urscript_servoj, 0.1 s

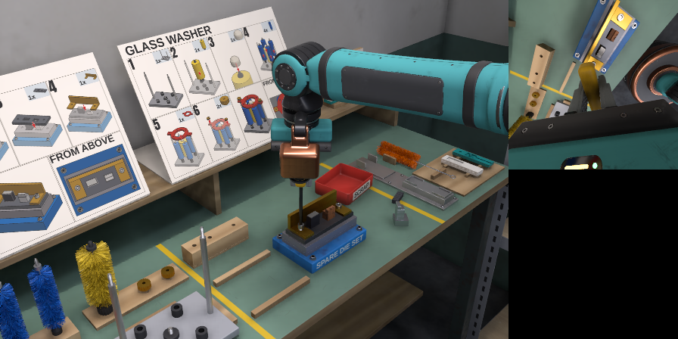R joints -7 4 92 0 83 -128, 699 80 189, 0 0 -100, -70 -71 0, 19. Camera 18 713 749, 69 -53 -50, -62 -78 -4
servoj([-0.1246, 0.0736, 1.6051, -0.0007, 1.4556, -2.2372])
rq_move(210)

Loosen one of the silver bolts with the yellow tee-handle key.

servoj([-0.1248, 0.0733, 1.5986, 0.0004, 1.4634, -2.5862])
rq_move(255)
